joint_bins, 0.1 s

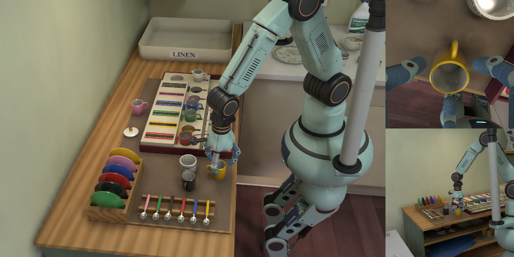R joints -35 20 120 -6 36 142, 334 237 66, 0 0 -100, -21 -98 0, 64, tips 0 -40 146, 34 20 147, -35 20 146. Torso joints 304. Base. Camera 315 1126 940, 9 -77 -63, -99 -12 0

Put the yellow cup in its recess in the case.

128 128 128 128 128 128 102 128 132 127 124 125 128 131 127 127 128 128 128 128
